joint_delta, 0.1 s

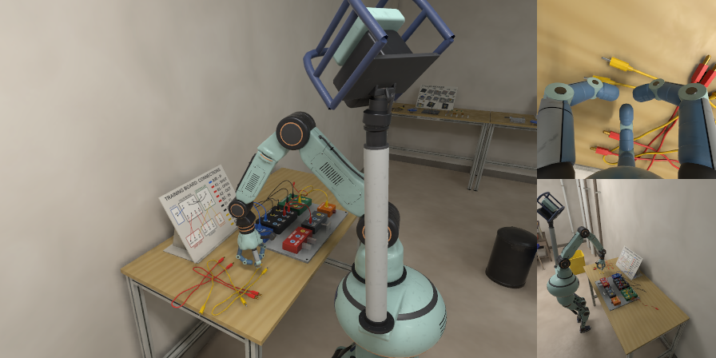R joints -10 33 112 -6 39 -68, 392 59 864, -18 -7 -98, 12 99 -9, 19, tips 0 -19 131, 14 9 131, -15 9 131. Torso joints 290. Base. Camera -203 926 1661, 48 -78 -39, -85 -53 0

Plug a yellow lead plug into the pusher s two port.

R446523476384559611496t500504500i497498499m503499499
